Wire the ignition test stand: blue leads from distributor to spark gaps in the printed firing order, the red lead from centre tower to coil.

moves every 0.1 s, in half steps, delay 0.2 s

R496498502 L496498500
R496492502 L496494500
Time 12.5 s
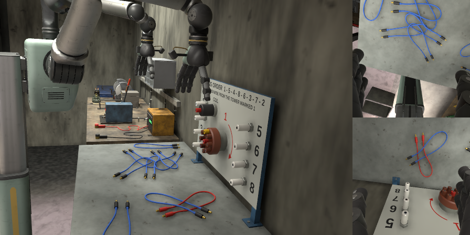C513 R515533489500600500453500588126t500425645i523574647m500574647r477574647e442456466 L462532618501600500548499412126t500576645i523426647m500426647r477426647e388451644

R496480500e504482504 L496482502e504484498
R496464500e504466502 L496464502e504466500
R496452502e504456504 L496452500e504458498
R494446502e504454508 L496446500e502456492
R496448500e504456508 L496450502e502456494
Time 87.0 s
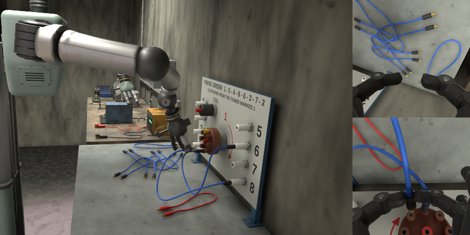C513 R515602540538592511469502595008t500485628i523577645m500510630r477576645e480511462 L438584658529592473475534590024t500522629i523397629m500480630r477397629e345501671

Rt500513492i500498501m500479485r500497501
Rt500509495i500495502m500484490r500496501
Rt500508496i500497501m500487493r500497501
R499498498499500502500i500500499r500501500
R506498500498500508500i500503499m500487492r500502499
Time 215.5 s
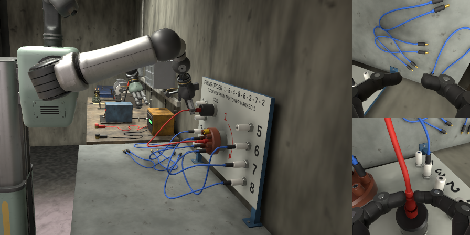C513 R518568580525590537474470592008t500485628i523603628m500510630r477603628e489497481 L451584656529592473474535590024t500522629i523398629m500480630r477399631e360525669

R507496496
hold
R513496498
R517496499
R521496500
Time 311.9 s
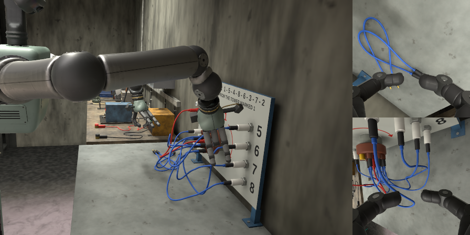C513 R528567475520577561522557421025t500478628i523603629m500520631r477601630e449514391 L460605629518598493419519555019t500519628i523397629m500482630r477399631e376528646

R426530415484496504500 L566586485513436506500i500499499
R424530415482496503500 L553586490513438504500
R424528417484496504500 L528574495510456501500
R424528415484496504500 L511562499506474500500
R425528419486496504500 L499534502504488499500
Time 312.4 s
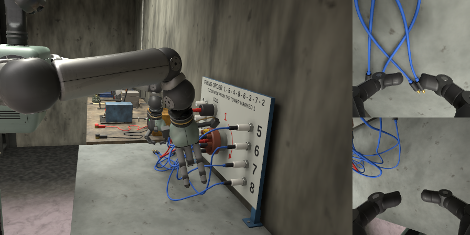C513 R508575451515586549523545414025t500478628i523603629m500520631r477601630e432518377 L480627626507599511400507499020t500520629i523399630m500482630r477399631e407534631

R431526427487496503500 L498510501
R444520441491496502500
R460514456493498502500
R479508478
hold
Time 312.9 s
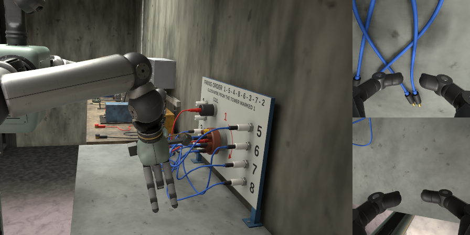C513 R490583431512591540525536410025t500478628i523603629m500520631r477601630e415525367 L482636626505599515401507487020t500520629i523399630m500482630r477399631e411539626

hold
hold
hold
hold
hold
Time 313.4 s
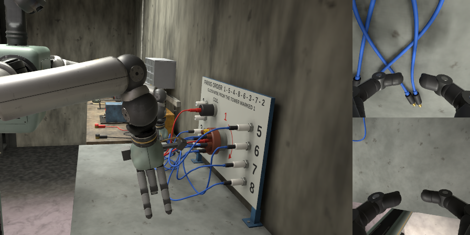C513 R487584426511592538525534410025t500478628i523603629m500520631r477601630e413526367 L482636626505599515401507487020t500520629i523399630m500482630r477399631e411539626

R497496503
L498498501
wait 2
L496520507498500499500
L496540513
L496546513
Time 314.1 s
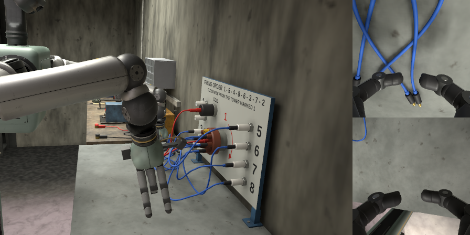C513 R487584427511592538525534410025t500478628i523603629m500520631r477601630e413526367 L482636626505599515401507487020t500520629i523399630m500482630r477399631e411539626

L497538510
L497532503
L496526501
R496498501 L498514499
L498508501
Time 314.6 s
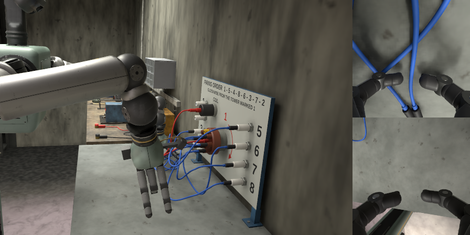C513 R487584427511592538525534410025t500478628i523603629m500520631r477601630e413526367 L482647629505599514401507487020t500520629i523399630m500482630r477399631e411545624

hold
Lt500501502m500501501
Lt500500502r500498498
Lt500497502m500504500
Lm500505500
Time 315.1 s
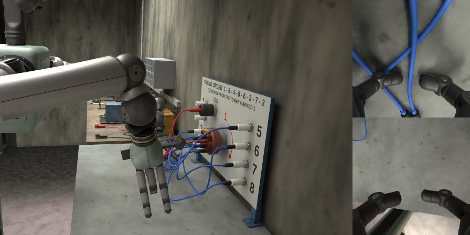C513 R487584427511592538525534410025t500478628i523603629m500520631r477601630e414526367 L482648629505599515401507487020t500519627i523399630m500481630r477399631e412546624

Lm500505500
Lt500497502m500505500
Lm500505500
Lt500498501m500505500
Lt500498501m500505500
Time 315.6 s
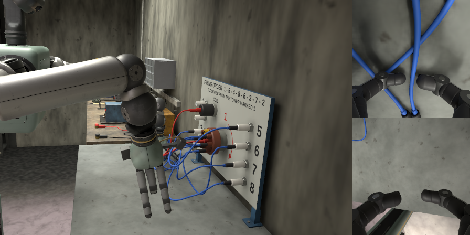C513 R487584427511592538525534410025t500478628i523603629m500520631r477601630e414526367 L482648629505599515401507487012t500516628i523399630m500486631r477399631e412546624

Lt500497501m500505500
Lm500505500
Lt500497501m500505500
Lt500497501m500505500
Lt500497501m500506500
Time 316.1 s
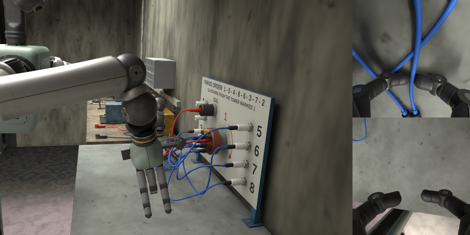C513 R487584427511592538525534410025t500478628i523603629m500520631r477601630e414526367 L482648629506599515401508487004t500512628i523399630m500491631r477399631e412546624

L496508501500500500500t500496501m500501500
Lt500498499i500499499m500506497r500498498
Lt500491494i500501501m500517488r500501500
Lt500485489i500504504m500527479r500504503
Lt500483488i500507506m500528476r500506505
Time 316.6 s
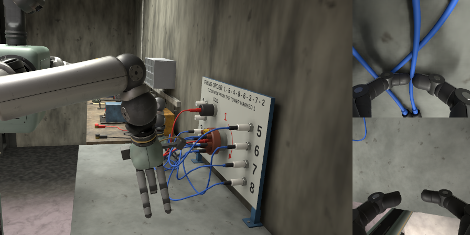C513 R487584427511592538525534410025t500478628i523603629m500520631r477601630e414526367 L482647629506599515401508487001t500510629i523399630m500491631r477399631e412545624

Li500508506m500527478r500505504
Lr500503502
Li500507505r500503502
hold
Li500507505r500503502
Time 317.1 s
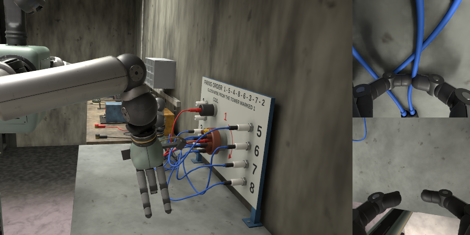C513 R487584427511592538525534410025t500478628i523603629m500520631r477601630e413526367 L482648629507599515401509487000t500509627i523404635m500494629r477408638e411546624

L492506500r500503502
L480506497
L465506490e486496513
L454504485
L448504484
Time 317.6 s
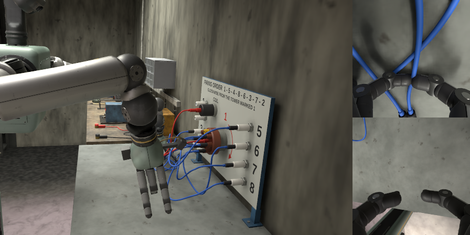C513 R487584427511592538525534410025t500478628i523603629m500520631r477601630e413526367 L481648628507599515401509487000t500509627i523405635m500494629r477412641e410546625

L454506487
L461506489
L475506493r500501500
hold
Lr500502501
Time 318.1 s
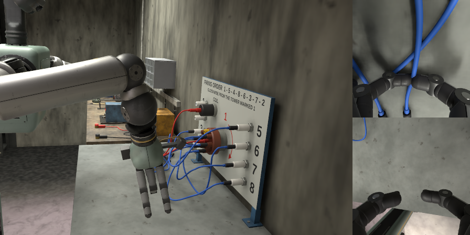C513 R487584427511592538525534410025t500478628i523603629m500520631r477601630e413525367 L471648625507599515401509487000t500509627i523405636m500494629r477413641e403545631

Lr500504502
Lr500505502
L494502500t500489492i500503502m500520485r500499500
L496500501t500502499i500497498m500503496r500490494
Lt500511502i500493494m500488501
Lt500513502i500493494m500485501r500492494
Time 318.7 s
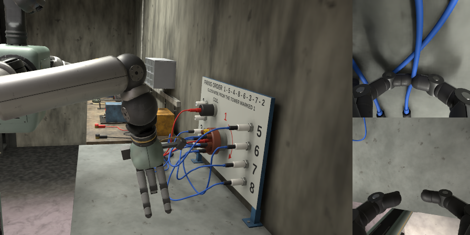C513 R487584427511592538525534410025t500478628i523603629m500520631r477601630e413525367 L471648625507599515401509487000t500509627i523405636m500494629r477413641e402545632

L498498501t500513504m500486501
L498498501t500512503m500493501r500495496
L496486501i500497497m500498500
L496472501t500507502m500501500
L498464501t500501500i500497497r500496497
